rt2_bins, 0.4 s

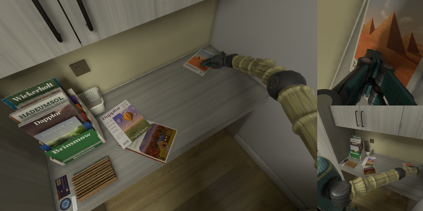R 1057 -604 35, 79 30 -53, -49 -20 -85, 0. Base. Camera 340 66 909, 52 -20 -83, -46 -89 -7

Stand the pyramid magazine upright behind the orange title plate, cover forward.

0 127 129 120 128 128 128 255 128 128 128
